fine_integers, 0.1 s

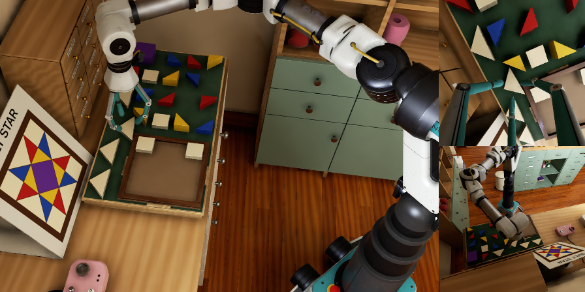R 414 -677 77, 0 0 -100, 15 99 0, 44, tips 0 -29 199, 25 14 200, -25 14 200. Base. Camera 855 156 1165, -43 -44 -79, -77 63 6
41372,-67711,7682,2360,31290,55,4439,0,-2891,19931,2473,1400,19985,-2470,1412,19958,0,0,0

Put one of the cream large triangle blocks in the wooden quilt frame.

41493,-67735,5909,2338,31295,61,4459,0,-2912,19926,2487,1397,19979,-2482,1411,19952,-5,18,-1
